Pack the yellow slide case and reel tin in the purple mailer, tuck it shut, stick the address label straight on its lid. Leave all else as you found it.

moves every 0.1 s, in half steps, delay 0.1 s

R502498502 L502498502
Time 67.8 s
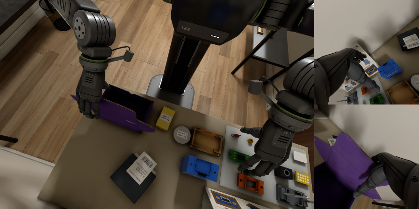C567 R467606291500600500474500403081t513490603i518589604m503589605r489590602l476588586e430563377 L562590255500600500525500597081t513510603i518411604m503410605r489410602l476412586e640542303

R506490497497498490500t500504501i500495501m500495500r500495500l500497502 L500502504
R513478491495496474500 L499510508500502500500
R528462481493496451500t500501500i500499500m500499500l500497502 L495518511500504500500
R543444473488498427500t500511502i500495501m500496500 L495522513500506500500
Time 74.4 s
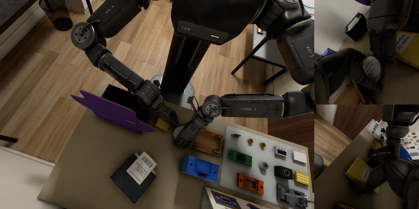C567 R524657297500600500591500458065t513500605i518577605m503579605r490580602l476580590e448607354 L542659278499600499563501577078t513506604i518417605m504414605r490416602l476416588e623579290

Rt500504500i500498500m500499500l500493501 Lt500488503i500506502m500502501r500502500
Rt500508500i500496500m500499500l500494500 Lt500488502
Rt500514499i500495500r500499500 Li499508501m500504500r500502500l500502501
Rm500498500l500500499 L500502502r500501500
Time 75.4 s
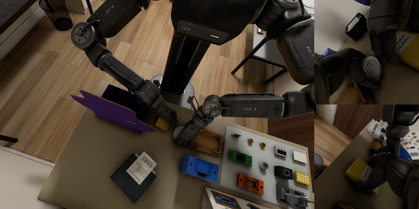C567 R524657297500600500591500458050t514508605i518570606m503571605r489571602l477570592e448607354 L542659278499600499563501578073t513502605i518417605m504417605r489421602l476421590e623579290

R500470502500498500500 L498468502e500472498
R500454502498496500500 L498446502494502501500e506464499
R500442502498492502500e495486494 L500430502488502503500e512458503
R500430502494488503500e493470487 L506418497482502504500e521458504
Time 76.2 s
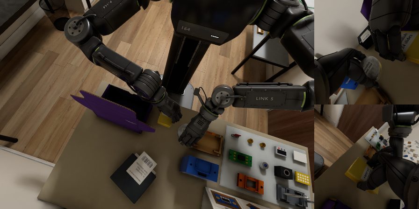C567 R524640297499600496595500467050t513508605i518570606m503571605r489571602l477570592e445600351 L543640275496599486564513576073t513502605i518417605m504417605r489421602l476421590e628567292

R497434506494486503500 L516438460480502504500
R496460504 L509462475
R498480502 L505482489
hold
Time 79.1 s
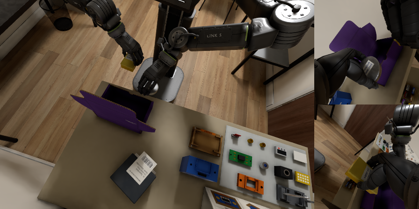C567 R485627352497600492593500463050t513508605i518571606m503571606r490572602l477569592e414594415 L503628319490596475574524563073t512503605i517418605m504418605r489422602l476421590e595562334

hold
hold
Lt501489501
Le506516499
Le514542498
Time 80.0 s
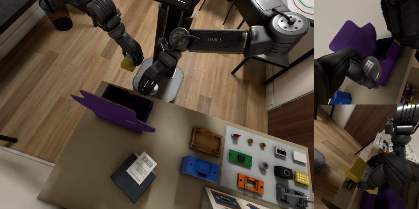C567 R485627352497600492593500463050t513508605i518571606m503571606r490572602l477569592e414594415 L503628319490596475574524563073t513503605i517418605m504417605r489422602l476421590e598571334

hold
hold
hold
hold
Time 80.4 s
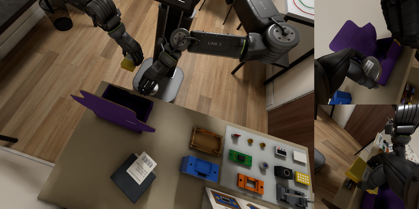C567 R485627352497600492593500463050t513508605i518571606m503571606r490572602l477569592e414594415 L503628319490596475574524563073t513503605i517418605m504417605r489422602l476421590e599578335

R491502475502500500500
R480504446
R471506417504500498500
R465508403504500498500
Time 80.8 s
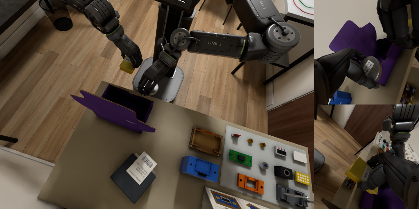C567 R484628348497600493593500463050t513508605i518571606m503571606r490572602l477569592e415594413 L503628319490596475574524563073t513503605i517418605m504417605r489422602l476421590e600578335

R465510397504500498500
R463510397504500500500
R463510397502500500500
R463510397502500498500e560484425
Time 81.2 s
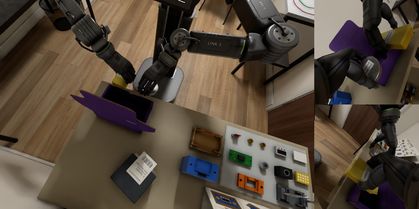C567 R477630330499600497593500463050t513508605i518571606m503571606r490572602l477569592e422595403 L503628319490596475574524563073t513503605i517418605m504417605r489422602l476421590e599578335

R465514397502500498500e566470424
R465518403502500500500e578468423
R474536428e572484438
R484554460500500502500
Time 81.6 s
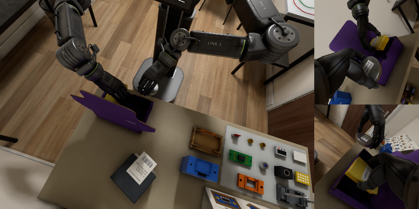C567 R471633311500600500593500464050t513508605i518571606m503571606r490572602l477569592e434591390 L503628319490596475574524563073t513503605i517418605m504417605r489422602l476421590e599578335

R492570483t501513499l499501500
R498576496
R500574502
R500568504
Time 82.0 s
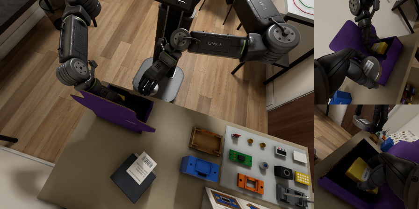C567 R469644305500600500593500464050t513508605i518571606m503571606r490572602l476570592e442594385 L503628319490596475574524563073t513503605i517418605m504417605r489422602l476421590e600578335

R500552504
R500538504t501509499i500495499m500498499r500499500l501501500
R500520504t500503500i500498500m500499500l501500500
Rt500499500i500501500m500501500r500501500l500501500
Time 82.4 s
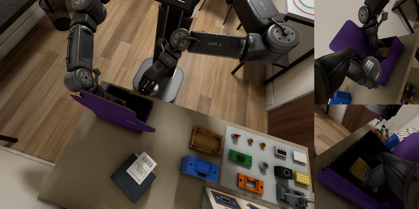C567 R469655305500600500593500464050t513508605i518571606m503571606r490572602l476570592e446598384 L503628319490596475574524563073t513503605i517418605m504417605r489422602l476421590e600578335

Rt499499500i500501500m500502500r500502500
Rt500498500i500502500m500502500r500503500l500499500
Rt500498500i500503500m500503500r500503500l500502500
Rt500494500i500506500m500506500r500506500l500506499
Ri500505500m500505500r500504500l500508498
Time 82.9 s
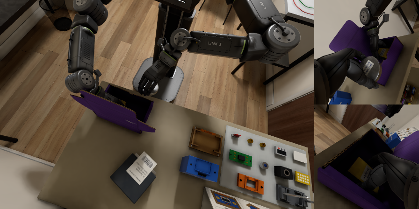C567 R469656305500600500593500464055t513506605i518573605m503573605r490575602l477571592e447599384 L503628319490596475574524563073t513503605i517418605m504417605r489422602l476421590e600578335

Rt499496500i500503500
hold
hold
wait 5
R500466504
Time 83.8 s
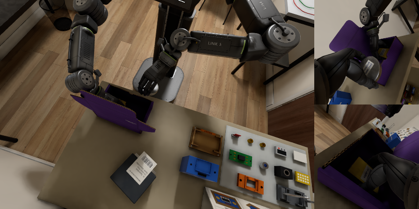C567 R469656305500600500593500464065t513500605i518578605m503578605r490578602l477578591e447599384 L503628319490596475574524563073t513503605i517418605m504417605r489422602l476421590e600578335

R501434506t500502500i500498500m500497500r500497500l500497501
R501406508t500508500i500492500m500492500r500491500l500492501
R501396512500502498500t500512500i500489500m500488500r500488500l500488501e463458508
R496396519502508496500t500511500i500489500m500488500r500488500l500490500e456458517
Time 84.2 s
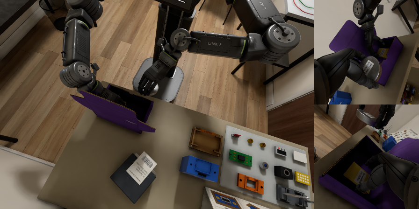C567 R469645306499600500593501464057t513504605i518573606m503574606r490573602l477571593e442596385 L503628319490596475574524563073t513503605i517418605m504417605r489422602l476421590e600578335

R487404528503516492500t500511500i500489500m500488500r500488500e448466526 L498500500500498500500
R475426531507526487500t500510500i500495500m500494500r500495500l499496499e448480536 L487504487506486499500
R463446528506534483500t500503500i500494500m500494500r500495500 L471508473512474499500
R456464525508538481500t500503500i500496500 L460512462518464498500
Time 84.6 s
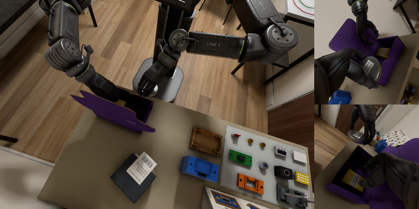C567 R466629310505600502588497453032t513517605i518562606m503561606r490561602l477562592e433589390 L502628317491597477571523567073t513503605i517418605m504417605r489422602l476421590e598578334

R454472523508540481500i500497500m500498500l500499500 L457516458518462498500
R454476523508540481500t500508498i500496499m500498499 L457516456518460498500
R456474523508540481500t500501500i500499500m500500499 L459516456518460498500
R456474523508540481500t500501500 L457516456520458498500e417502497
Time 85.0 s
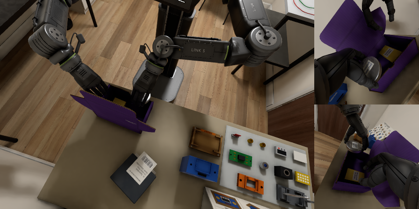C567 R458624314517599504573490432024t513521604i518558605m503558605r490559602l477561592e424589398 L494632310497599487553512584073t513503605i517418605m504417605r489422602l476421590e586580332

R456476523508540481500i500501500m500501500 L459520458520460498500e413490499
R454476523508540481500 L466536461514466498500e428496504
R454476523508540481500 L474554469510476499500e440516506
R456474523508540481500 L486570479e461534508
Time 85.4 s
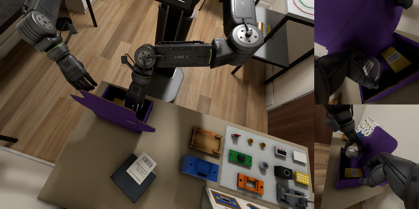C567 R450619317529596503552486416026t513520604i518558605m503559605r490559602l477561592e417589407 L487637302500600498532502595073t513503605i517418605m504417605r489422602l476421590e572580332

R458476523508540483500 L495580490502494500500t500491501i500509501e473544509
R460476518508540483500 L500580498e483544510
R463478514508540483500 L502576502e485540510
R464480506506540481500 L502560504
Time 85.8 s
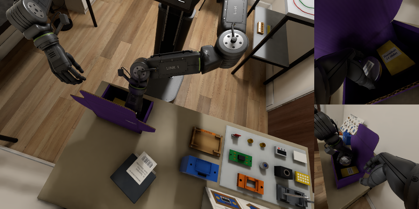C567 R442615321540592499528487405026t513520604i518558605m503559605r490559602l477561592e412588416 L486651300500600501528499596073t512503605i518419605m504418605r490422602l476421590e566586333

R468482497506540481500 L504542502t500492501i499505501m500501500
R470484487508540483500 L504522502t500497500i500502500
R474486479508540483500e500488496 L502508502t500501500i500499500m500499500r500499500
R477488470508540483500e503486488 Li500499500m500499500r500498500l500499499
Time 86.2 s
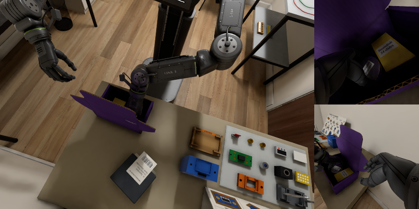C567 R436612319549587492502490401026t513520604i518558605m503559605r490559602l477561592e410587420 L486658300500600500528500596074t512504604i518418605m504418605r490422602l476421590e565591334

R480490462506540483500 Lt500502500i500498500m500498500r500497500l500498499
R483494456506540483500 Lt500502500i500498500m500497500r500497500l500497499
R487496451506540483500 Lt500505499i500496499m500493500r500493500l500494497
R500502448506532485500 Lt500504499m500493500r500493500l500494497
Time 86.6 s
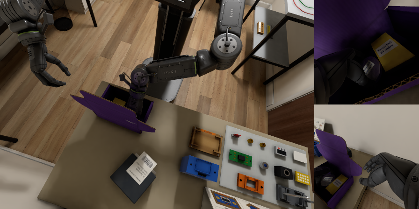C567 R432610312555581483476496403026t513520604i518558605m503559605r490559602l477561592e411585418 L486658300500600500528500596079t512507604i518415605m503416605r489419602l477421590e565591334

R514508446503522492500 Lm500493500r500494500l500494497
R518508462502512496500 Li500498500r500497500
Ll499495497
hold
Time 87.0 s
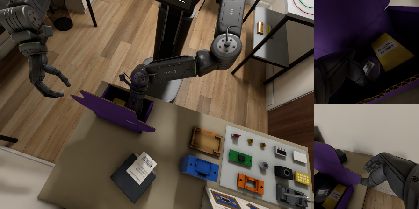C567 R434612303558579478464500407026t513520604i518558605m503559605r490559602l477561592e414585411 L486659300500600500528500596081t512510603i518411604m503409605r489411602l477415587e565591334

R502498502 Lm500500501
Li500501500
L502494502m500502500
L502470500
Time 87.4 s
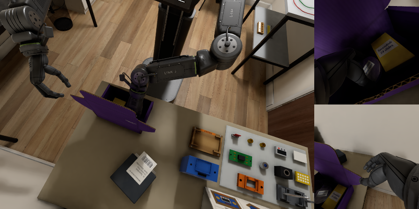C567 R434612303557579477463500407026t513520604i518558605m503559605r490559602l477561592e415585410 L486658300500600500528500596081t512510603i518412605m503409606r489411602l477416588e565591334

L502440500m500502500
L502412502m500501500
L504398504t500493501i500506501m500503500r500502500l500503502e517448490
L515390508500500504500t500487501i500512501m500508500r500508500l500508504e527440489
